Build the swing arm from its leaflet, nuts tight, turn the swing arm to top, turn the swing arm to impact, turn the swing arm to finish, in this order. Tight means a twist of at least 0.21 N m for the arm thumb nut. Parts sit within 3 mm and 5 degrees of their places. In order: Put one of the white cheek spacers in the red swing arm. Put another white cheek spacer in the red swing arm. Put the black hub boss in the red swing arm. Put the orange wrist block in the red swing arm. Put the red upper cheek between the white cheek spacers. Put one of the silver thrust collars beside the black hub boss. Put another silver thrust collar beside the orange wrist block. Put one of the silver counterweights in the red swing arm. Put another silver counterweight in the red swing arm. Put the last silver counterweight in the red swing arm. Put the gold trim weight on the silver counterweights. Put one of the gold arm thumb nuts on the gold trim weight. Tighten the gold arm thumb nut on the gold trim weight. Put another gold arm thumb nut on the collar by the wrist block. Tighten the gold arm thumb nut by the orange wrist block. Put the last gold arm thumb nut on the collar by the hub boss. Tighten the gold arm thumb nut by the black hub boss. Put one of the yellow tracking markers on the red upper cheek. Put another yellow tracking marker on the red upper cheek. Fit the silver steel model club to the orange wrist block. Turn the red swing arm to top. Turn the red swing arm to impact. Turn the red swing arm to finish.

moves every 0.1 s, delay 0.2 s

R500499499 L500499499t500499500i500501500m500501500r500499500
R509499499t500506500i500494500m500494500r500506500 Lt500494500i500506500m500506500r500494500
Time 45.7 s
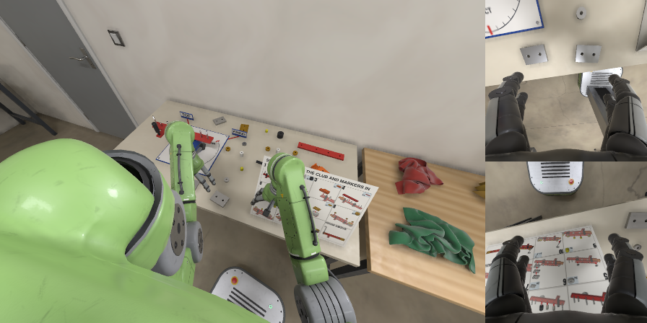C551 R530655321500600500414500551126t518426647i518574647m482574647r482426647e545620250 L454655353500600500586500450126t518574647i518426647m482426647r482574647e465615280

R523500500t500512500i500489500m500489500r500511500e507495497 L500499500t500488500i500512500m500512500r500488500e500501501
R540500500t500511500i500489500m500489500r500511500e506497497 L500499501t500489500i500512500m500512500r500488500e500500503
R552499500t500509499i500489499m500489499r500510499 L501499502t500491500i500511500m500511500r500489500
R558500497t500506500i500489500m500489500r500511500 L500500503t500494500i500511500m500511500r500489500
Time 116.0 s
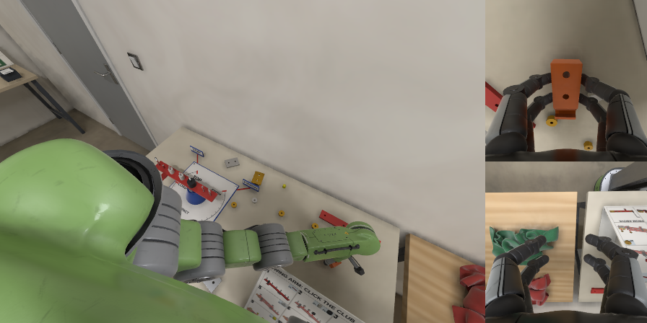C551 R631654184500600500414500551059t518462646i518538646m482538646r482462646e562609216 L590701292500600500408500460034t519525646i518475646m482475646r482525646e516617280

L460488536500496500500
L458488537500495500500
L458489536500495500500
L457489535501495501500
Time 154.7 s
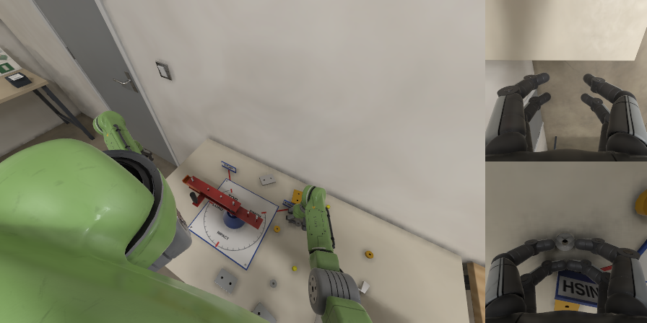C551 R570713330500600499402500519025t518478630i518519630m482507631r482493631e558633256 L383666377500600500447500415051t519534646i518466647m482466647r482534646e431608316

Ri500499500m500499499r500501499
Rt500505498i500495498m500495497r500505497
hold
Rt500505498i500494498m500494497r500506497
hold
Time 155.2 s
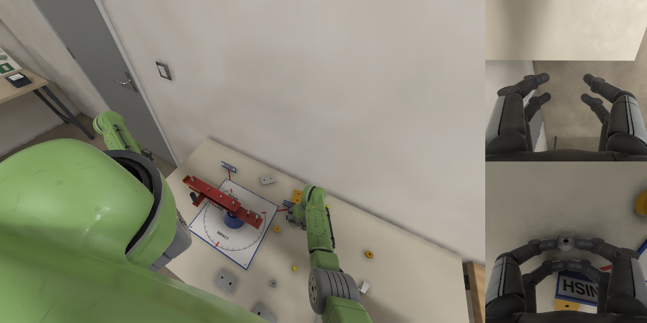C551 R570713330500600499402500519021t518482631i518519630m482506630r482494630e558633256 L383666377500600500447500415051t519534646i518466647m482466647r482534646e431608316

hold
R500488499
R499474499
R490462501501500500500t500505498i500493497m500493497r500507497
R478459502t500506497i500492496r500508496
R466462504i500490496m500491496r500509496
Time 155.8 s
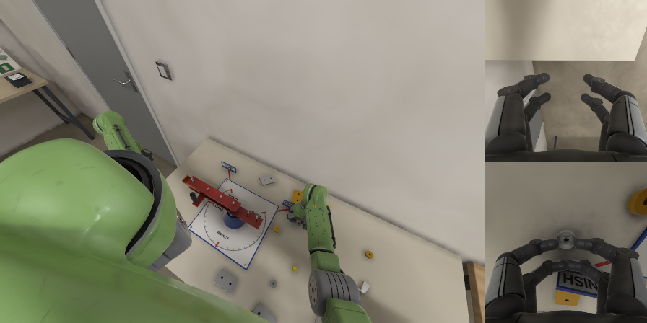C551 R569707330500600500402500519019t518483631i518519631m482506630r482494630e557632254 L383666377500600500447500415051t519534646i518466647m482466647r482534646e431608316

R457468506t500507497m500490495r500510495
R452472507t500508496i500488495m500489494r500510494
R451473507i500488494m500489493r500511493
R452474506
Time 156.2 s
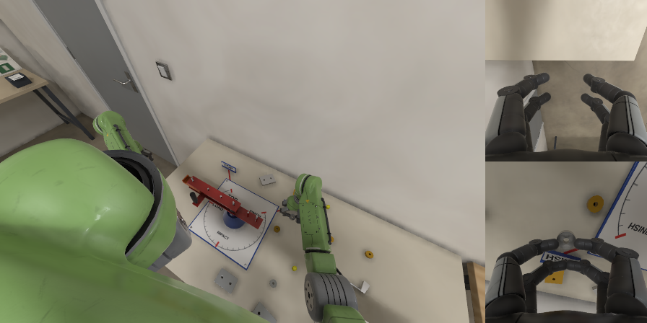C551 R555692332500600500402500519019t518483631i518518631m482506631r482495631e552630255 L383666377500600500447500415051t519534646i518466647m482466647r482534646e431608316

R452474507
R451475507
R451475506
R451475506500501501500
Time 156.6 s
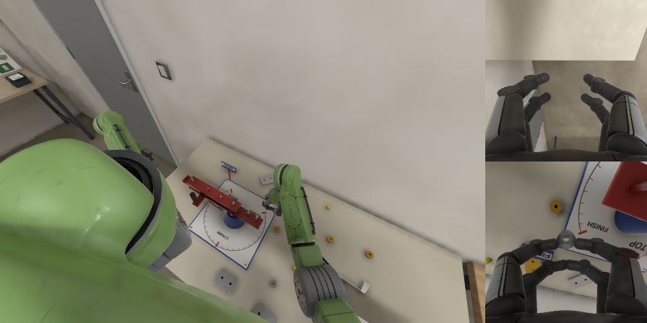C551 R535682335501600500402501519019t518483631i518518631m482506631r482495631e545626260 L383666377500600500447500415051t519534646i518466647m482466647r482534646e431608316

R452475506
R452475506
R452475506
R456477505
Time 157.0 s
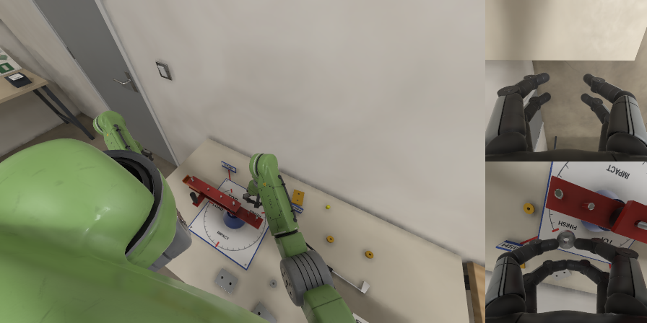C551 R514672338500600500402500520019t518483631i518518631m482506631r482495631e537620266 L383666377500600500447500415051t519534646i518466647m482466647r482534646e431608316

R462481504
R475492502
R485501501
R494504499
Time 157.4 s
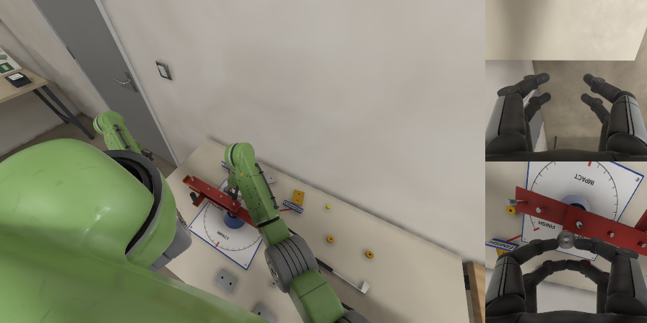C551 R497664341500600500402500520019t518483631i518518631m482506631r482495631e529614272 L383666377500600500447500415051t519534646i518466647m482466647r482534646e432608316

hold
hold
hold
hold
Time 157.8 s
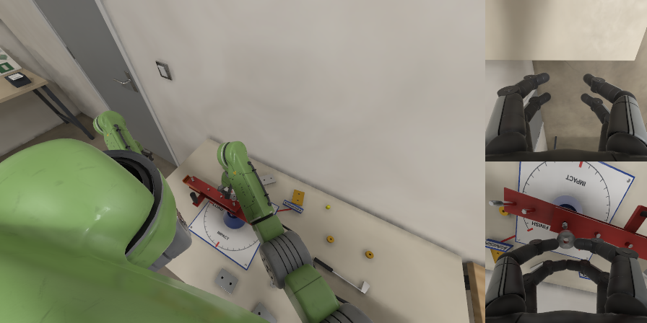C551 R495665341500600500402500520019t518483631i518518631m482506631r482495631e528614272 L384666377500600500447500415051t519534646i518466647m482466647r482534646e432608316

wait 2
R501499498
R501499495501500500500
R500499493
R500499492501500499500
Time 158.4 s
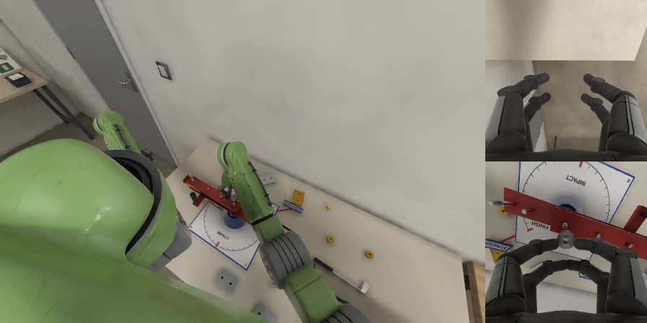C551 R495665341500600500402500520019t518483631i518518631m482506631r482495631e528614272 L383666377500600500447500415051t519534646i518466647m482466647r482534646e431608316

R500499493
R499500493501500499500
R499501495
R500503496
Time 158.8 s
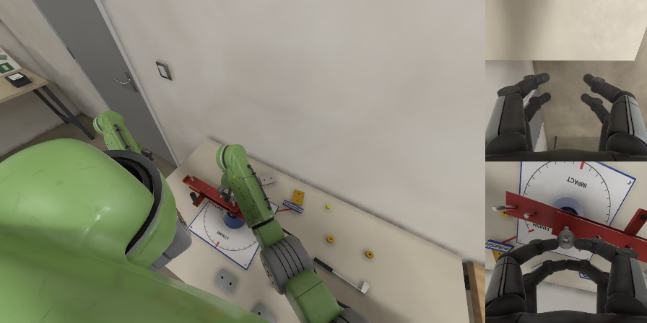C551 R494665339501600501402500520019t518483631i518518631m482506631r482495631e528616269 L383666377500600500447500415051t519534646i518466647m482466647r482534646e431608316

R501505497
R501505497
R501504498
R500504498
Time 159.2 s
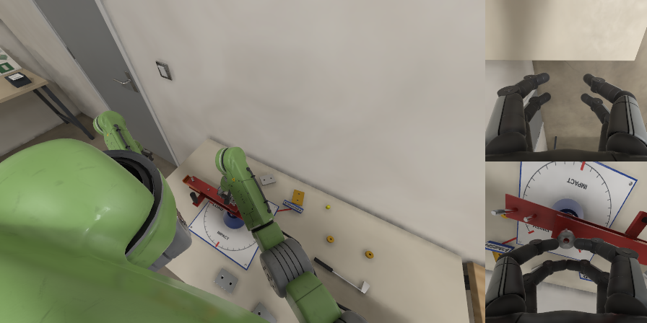C551 R494667338501600502402501520019t518483631i518518631m482506631r482495631e528617268 L383666377500600500447500415051t519534646i518466647m482466647r482534646e431608316

R500504499
R500505499
R501505499
R501505498
